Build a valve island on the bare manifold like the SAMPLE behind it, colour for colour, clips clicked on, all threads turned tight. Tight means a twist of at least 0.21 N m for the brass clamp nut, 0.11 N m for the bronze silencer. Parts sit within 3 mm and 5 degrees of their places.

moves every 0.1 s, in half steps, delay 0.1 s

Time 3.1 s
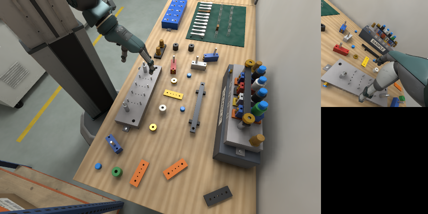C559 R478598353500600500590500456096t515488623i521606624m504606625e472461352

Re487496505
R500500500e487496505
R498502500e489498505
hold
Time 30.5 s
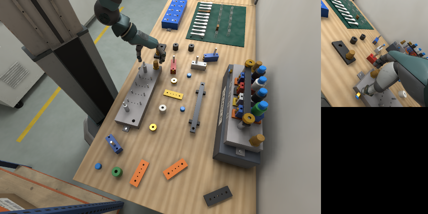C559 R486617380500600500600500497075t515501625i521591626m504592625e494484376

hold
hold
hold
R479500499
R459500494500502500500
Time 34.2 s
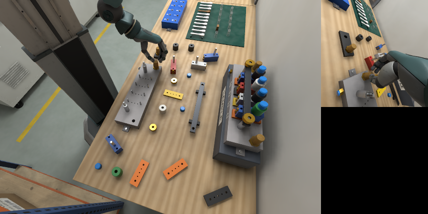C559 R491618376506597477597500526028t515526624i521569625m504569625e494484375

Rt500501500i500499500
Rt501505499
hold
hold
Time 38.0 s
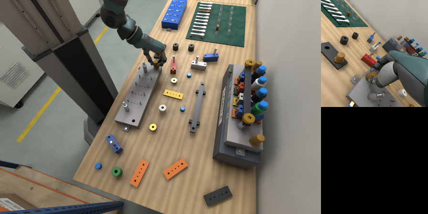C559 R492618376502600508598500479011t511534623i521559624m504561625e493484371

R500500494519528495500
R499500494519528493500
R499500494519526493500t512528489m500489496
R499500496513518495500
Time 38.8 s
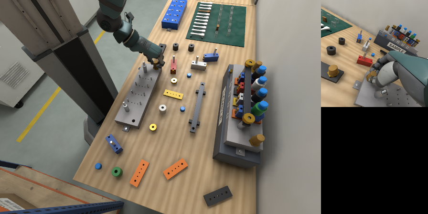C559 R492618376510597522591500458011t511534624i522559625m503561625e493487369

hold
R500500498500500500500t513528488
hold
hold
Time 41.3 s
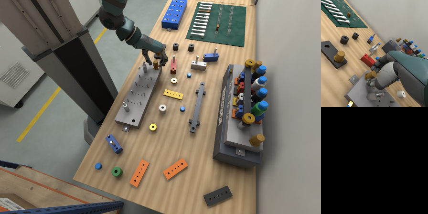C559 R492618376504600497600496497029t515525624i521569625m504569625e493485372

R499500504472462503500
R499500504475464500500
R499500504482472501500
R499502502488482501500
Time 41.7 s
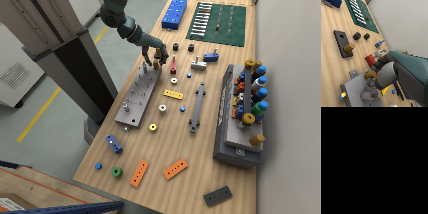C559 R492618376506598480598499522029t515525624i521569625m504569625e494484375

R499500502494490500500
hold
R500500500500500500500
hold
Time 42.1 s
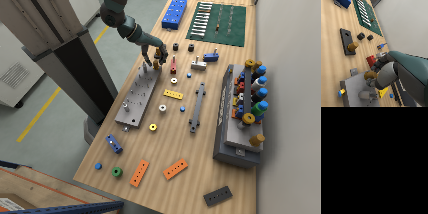C559 R492619376507597477596499526029t515525624i521569625m504569625e494484376

Rt500504500i500496500m500495499
Rm500495499
Rt500504500m500495500
Rt500504500i500496500m500496500
Rm500496500
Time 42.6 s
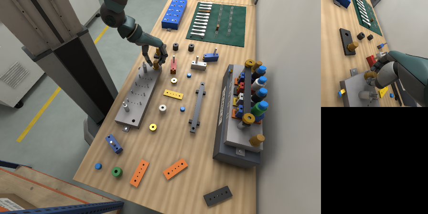C559 R492619376507597477597499526019t515529624i521564625m504563625e494484376

Rt500503500i500496500m500495500
Rt500498500i500496500m500496500
Rt500498500i500496500m500501500
Rt501511497i500495498m500497498
Rt502522493i499489495m500493497
Rt502523492i499488495
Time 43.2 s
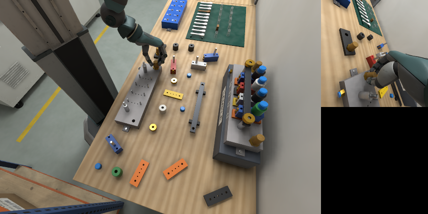C559 R492619376507597478597499526013t515532624i521560625m504560625e494484376

Rt502519494
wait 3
R501500498509512502500
R501498496518524506500
R503498495522530505500
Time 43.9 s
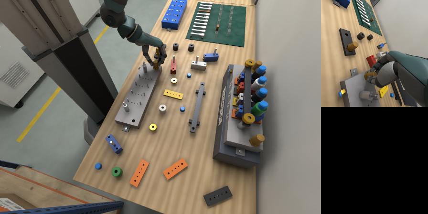C559 R492619376505598481598500521013t515533624i521560625m504560625e493483375

R501498496521532503500t503520493m501492497
R501498496521532501500t504523491i499486495m501491496
R500498494521532501500t505526490i499485494m500490496
R500498494520530499500t506527489i499485494
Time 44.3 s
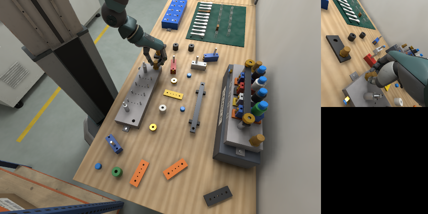C559 R492618376500600496600500498012t512533624i521559624m504560625e493483372

R500498494520530497500t507527489
R500498494520532497500t509527489m501489495
R499498494519530495500
R499498494512520497500
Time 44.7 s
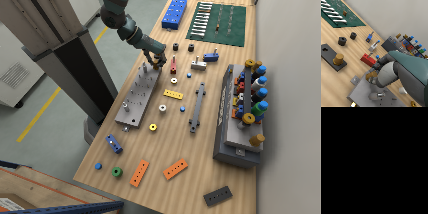C559 R492618376502599510597500477011t510533623i522558624m503561625e493484370

hold
Rt512527489
hold
hold
hold
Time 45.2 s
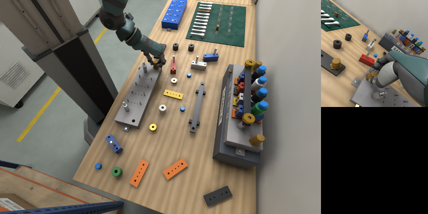C559 R492618376504599513596500472011t512533624i522558624m504561625e493484370

hold
Rt513527489
hold
hold
R500500498500500500500
hold
Rt513527488
hold
R500500500500500500500
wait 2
Rt514527488i498485493m501487494
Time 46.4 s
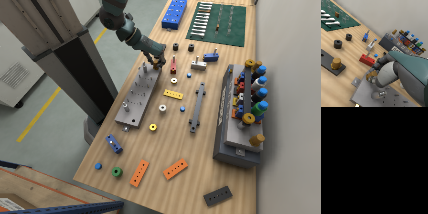C559 R492618376504599513596500472011t512534623i522558624m504561625e493485370

Rt510519493i498489495m501491496
Rt503506499i499497499m500497499
Rt499499500i500501500m500501500
Rt500497500i500503500m500503500
R500500498t500495500i500506500m500505500
Rt502494500i499508500m500507500
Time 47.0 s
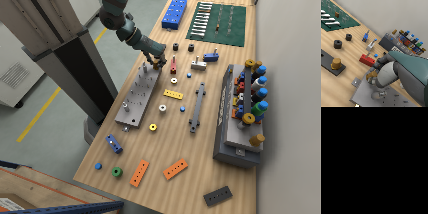C559 R492618376504599513596500472018t512530624i523562625m503565625e493484370

Rt502495500m500504500
Rt502498500m501501500
hold
Ri499500501
hold
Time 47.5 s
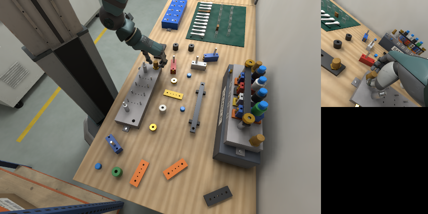C559 R492618376504599513596500472027t514526624i521568626m504568625e493484370

hold
R500498498t501500501
R499484496500502500500
R499468494
R499460494498498500500
R499458496494492500500
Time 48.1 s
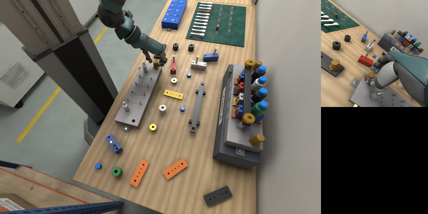C559 R492614375504599513596500471027t515526625i521568626m504568625e492479369

R501468498492490500500
R500478500494490501500
R500490500496494501500
R500496500
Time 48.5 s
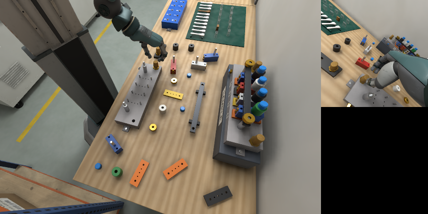C559 R492608375503600509597499477027t515526625i521568626m504568625e491473370

hold
hold
R500498500
R500490500e500490500
R500484500e500484500
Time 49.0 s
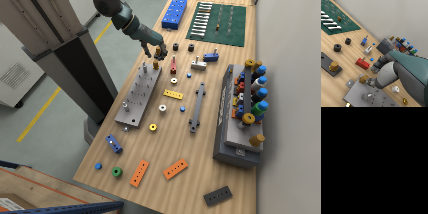C559 R492607375503600508598499478027t515526625i521568626m504568625e491472370

R500488500
hold
hold
R510504514500494500500t500496500i500504500m500503501
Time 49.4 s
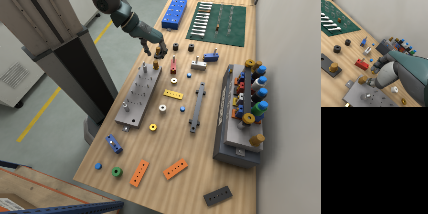C559 R492606375503600508598499478027t515526625i521568626m504568625e491471370

R522510531498486500500
R534516551496476501500m500503500
R538520569494470501500
R526522578494466501500
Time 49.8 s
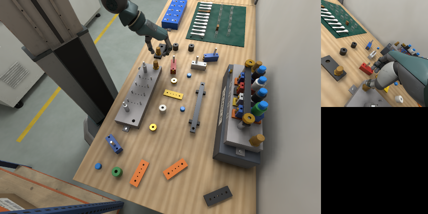C559 R499609386500600505600500496035t515522625i521572626m504571625e492471379

R508524581494466500500
R487524578494466500500
R472522571494468500500
R472520552496476499500
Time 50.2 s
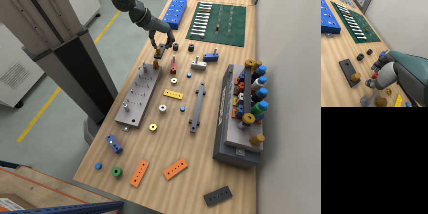C559 R496614399500600501598500517035t515522625i521572626m504572625e491476394

R479520532498486500500
R489512515500494500500
R496504507
hold
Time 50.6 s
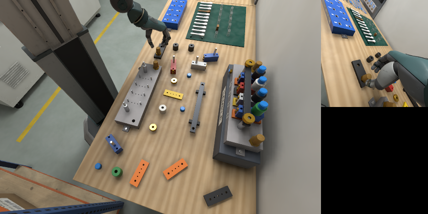C559 R494617404500600500597500524035t515522625i521572626m504572625e491479399

hold
R500500500
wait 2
R500512500
R500526500
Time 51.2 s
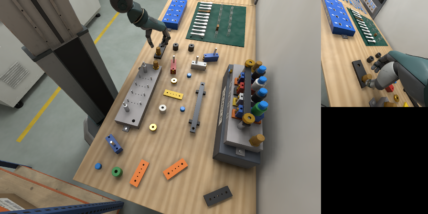C559 R494617404500600500597500524035t515522625i521572626m504572625e491480399

R500532500
R500528500
R498516499
hold
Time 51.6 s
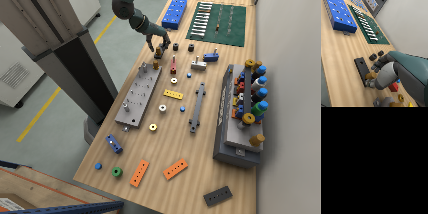C559 R494623404500600500597500524035t515522625i521572626m504572625e491486399

hold
R500500500
Rt500507500i500494500m500495500
hold
Rt500507500i500494500m500495500
Rt500506500i500493500m500495500
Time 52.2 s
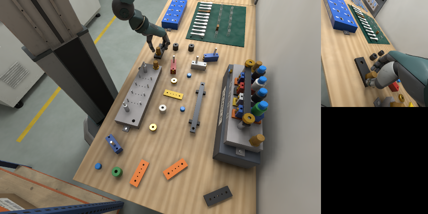C559 R494623404500600500597500524024t515528625i521566626m504567625e491486399

Rt500505500i500494500m500495500
Rt500505500i500493500m500495500
Rt500501499i500498499m500495500
Rt500504499i500496499m500499500
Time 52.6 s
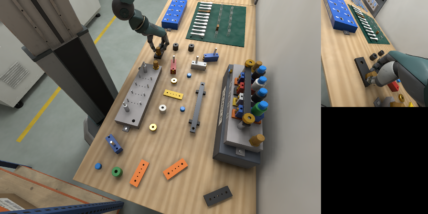C559 R494623404500600500597500524015t515531625i521561626m504562626e491486399

Rt501510497i500494498m500499499
Rt501516495i500491497m500498498
Rm500497498
Ri499490497m500495498
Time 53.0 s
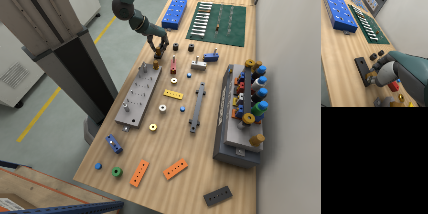C559 R494623404500600500597500524013t515533624i522560626m504562625e491486399

hold
Rt502513496
hold
R500498500
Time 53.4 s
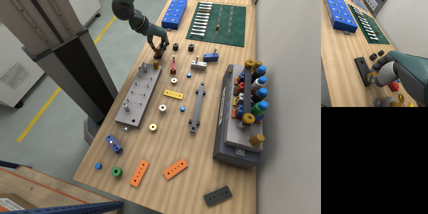C559 R494623404500600500597500524013t514533624i521560626m504562625e491486399

R500482500
R501464496
R511448479500508500500
R524442457500516500500
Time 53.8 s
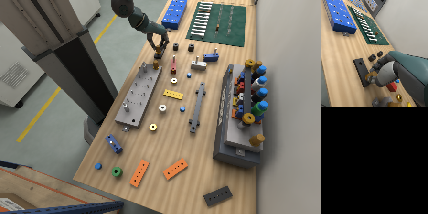C559 R494617402500600500598500522013t515533624i521560626m504562625e491479397

R537442435500522500500
R544446419500526500500
R545454410500528500500
R543464402500528500500
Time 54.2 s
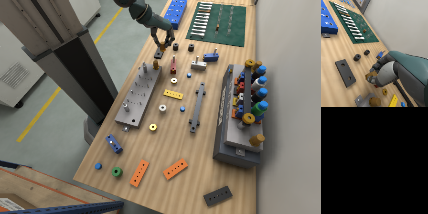C559 R502606389500600500600500507013t515533624i521560626m504562625e490466383

R533484395500530500500
R522500389500530500500
R512510386500530500500
R504510384500530500500
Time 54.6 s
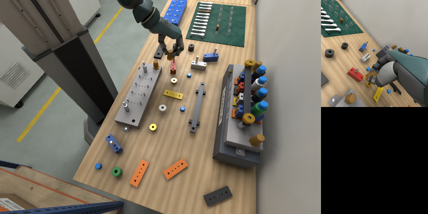C559 R508604365500600501598501482013t515533624i521560626m504562625e488464365

R490510385500532500500
R474510387500532498500
R459512393498530499500
R447512398498530500500
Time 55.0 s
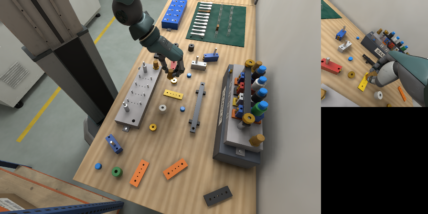C559 R505606345500600501593500463013t515533624i521560626m504562625e484466347

R435510405500532500500
R423508414500532500500t503513496
R413508423498532500500
R410510428498532500500
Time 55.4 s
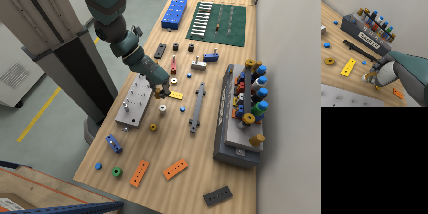C559 R489609325500600501580500440013t515533624i521560626m504562625e475469330

R413512433498530500500
R424516443500528500500
R447524462500518502500
R474528480498508500500
